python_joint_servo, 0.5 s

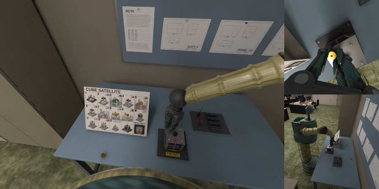R joints 119 23 49 126 98 53 128, 543 -18 137, 0 0 -100, -61 -79 0, 20. Torso joints 714. Base. Camera 129 25 748, 70 22 -68, 30 -95 0
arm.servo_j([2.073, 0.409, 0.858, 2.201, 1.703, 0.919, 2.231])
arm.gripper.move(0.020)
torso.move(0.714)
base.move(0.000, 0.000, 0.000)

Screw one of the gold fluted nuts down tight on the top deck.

arm.servo_j([2.057, 0.426, 0.886, 2.202, 1.697, 0.950, 1.887])
arm.gripper.move(0.035)
torso.move(0.716)
